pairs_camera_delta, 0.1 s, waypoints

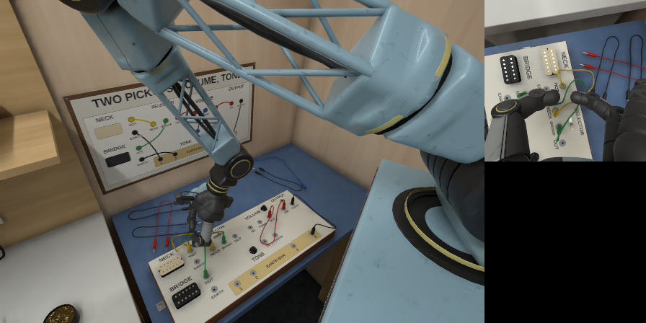R -145 212 750, -44 79 42, -34 -58 74, 17, tips 0 -21 158, 30 123 159, 0 19 160, -30 125 157. Base. Camera 724, 2 -81 -59

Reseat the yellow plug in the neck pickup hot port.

position x=+0 y=+6 z=+2 rotation rx=-0.7 ry=-1.7 rz=+1.2 grip=+1 thumb thumb_x=+0 thumb_y=-1 thumb_z=+0 index index_x=+0 index_y=+2 index_z=-2 middle middle_x=+0 middle_y=+1 middle_z=+0 ring ring_x=+0 ring_y=-1 ring_z=+1 | base forward=+0 left=+0 turn_left=+0.0
